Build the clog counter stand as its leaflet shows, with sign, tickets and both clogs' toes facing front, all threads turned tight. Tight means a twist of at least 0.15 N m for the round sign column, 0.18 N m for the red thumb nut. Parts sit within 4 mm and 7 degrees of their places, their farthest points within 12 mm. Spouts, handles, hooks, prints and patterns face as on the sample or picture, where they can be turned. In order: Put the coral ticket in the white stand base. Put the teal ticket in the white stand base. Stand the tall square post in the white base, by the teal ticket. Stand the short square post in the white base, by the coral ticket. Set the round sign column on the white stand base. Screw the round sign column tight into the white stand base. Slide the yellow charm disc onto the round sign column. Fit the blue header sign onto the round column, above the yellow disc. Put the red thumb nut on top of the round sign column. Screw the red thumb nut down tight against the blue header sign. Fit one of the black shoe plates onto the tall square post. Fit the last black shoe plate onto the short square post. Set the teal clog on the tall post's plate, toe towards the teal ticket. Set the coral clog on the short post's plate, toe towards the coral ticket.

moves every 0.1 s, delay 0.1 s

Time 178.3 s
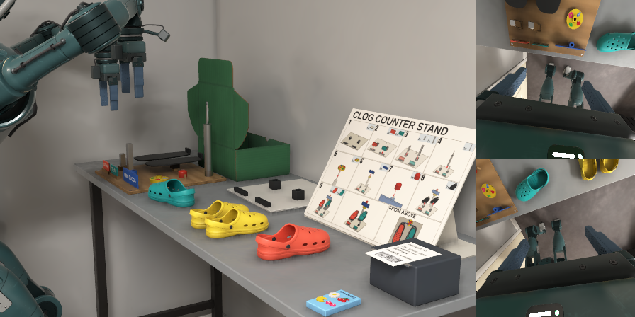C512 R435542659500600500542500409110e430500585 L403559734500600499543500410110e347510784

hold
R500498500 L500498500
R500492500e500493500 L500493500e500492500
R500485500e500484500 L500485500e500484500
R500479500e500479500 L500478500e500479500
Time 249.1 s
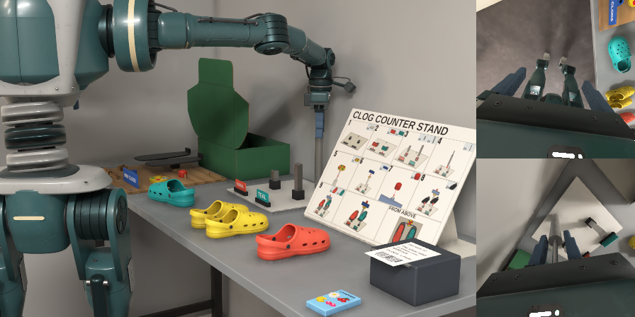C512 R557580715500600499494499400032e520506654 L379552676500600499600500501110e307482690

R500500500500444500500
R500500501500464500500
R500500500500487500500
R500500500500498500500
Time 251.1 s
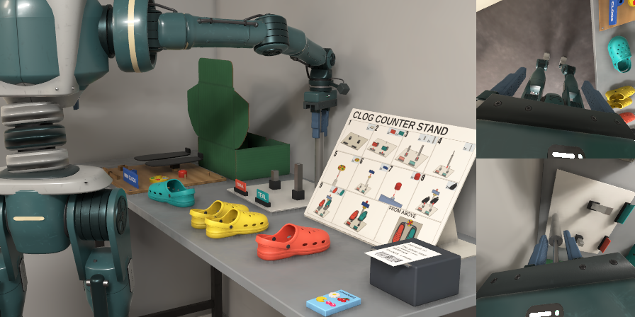C512 R557580715500600499444499417032e520506654 L379552676500600499600500501110e307482690

R500500500500481500500
R500500500501478500500
R500500500501464500500
R500500500500449500500
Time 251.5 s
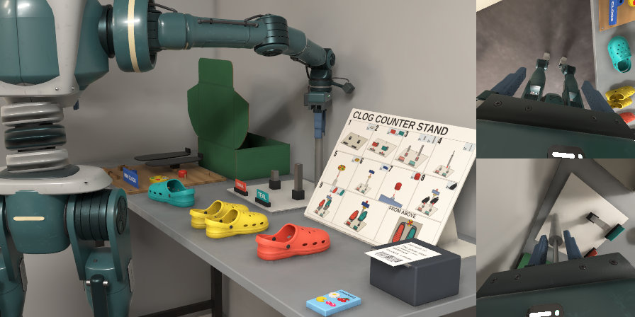C512 R557580715500600499475499403032e520506654 L379552676500600499600500501110e307482690

R500500500500441500500
R500500500500447500490e500498502
R500500500500489500500
R500500500500534500500
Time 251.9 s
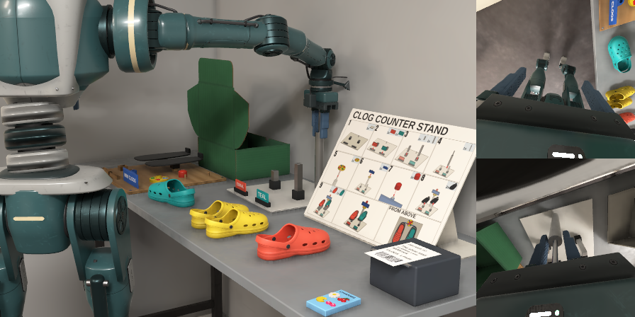C512 R557580715500600499546499411025e520506654 L379552676500600499600500501110e307483690

R500500499500556500500
R500500500499558500500
R500500500499545500500
R500500500500529500500
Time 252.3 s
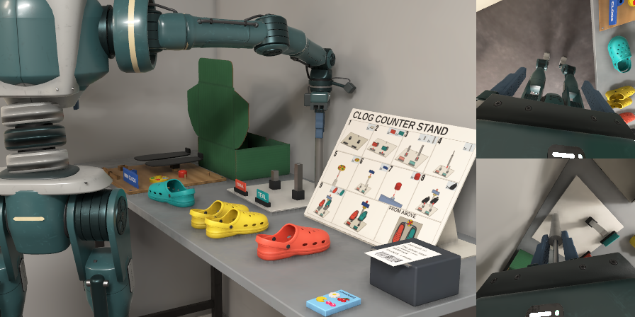C512 R557580715500600499472499404025e520506654 L379552676500600499600500501110e307483690

R500500500500521500500
R500500500500520500500
R500500500500520500500
R500500500500523500500
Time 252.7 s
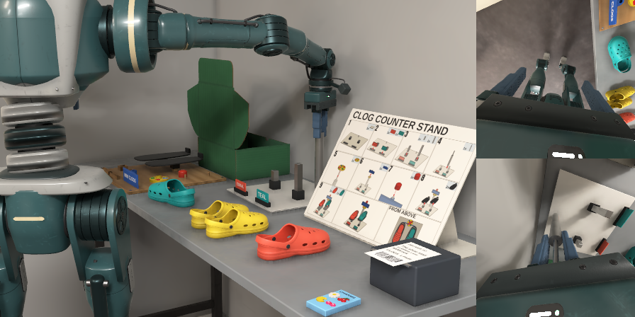C512 R557580715500600499443499418025e520506654 L379552676500600499600500501110e307483690

R500500500500537500500
R500500500499543500507e499497503
R500500500500509500500
R500500500500466500500
